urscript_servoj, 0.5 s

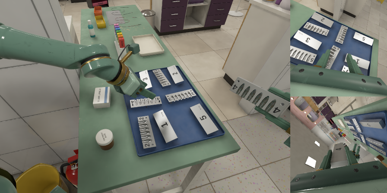R joints 47 50 -39 124 -116 32 -80, 531 -88 205, 53 84 -14, -43 12 -90, 40. L joints 119 69 -123 127 -131 40 30, 519 224 101, 55 -40 -73, -56 -83 4, 53. Torso joints 239. Camera 179 40 473, 60 34 -72, 49 -87 0
servoj([0.8158, 0.8775, -0.6840, 2.1635, -2.0320, 0.5528, -1.4028]) # right
rq_move(163) # right
servoj([2.0802, 1.1974, -2.1413, 2.2138, -2.2876, 0.7004, 0.5244]) # left
rq_move(133) # left
set_torso([0.239])

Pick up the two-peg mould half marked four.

servoj([0.8530, 0.9615, -0.7263, 2.1078, -1.6604, 0.4350, -2.0177]) # right
rq_move(185) # right
servoj([1.9793, 1.3144, -2.1109, 2.0676, -1.6909, 0.5232, -0.3300]) # left
